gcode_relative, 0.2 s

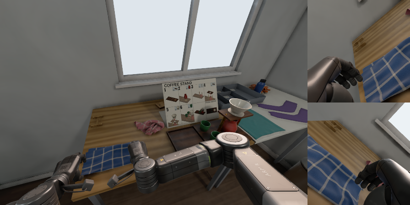R 455 30 831, 35 7 -94, 91 22 35, 47, tips 15 15 124, 21 77 126, 4 76 125, -12 77 122, -28 78 109. L 426 256 833, 34 5 -94, -93 -10 -34, 47, tips 15 -14 125, 21 -76 125, 4 -77 126, -13 -77 122, -28 -79 109. Base. Camera 124 -12 1354, 82 -13 -55, -14 -99 1

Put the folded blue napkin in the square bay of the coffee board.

T1 G91 G1 X3.1 Y10.4 Z12.9 A-1.4 B1.3 C7.7 S44.2
T2 G91 G1 X10.6 Y18.6 Z30.5 A0.0 B5.1 C-4.3 S44.3
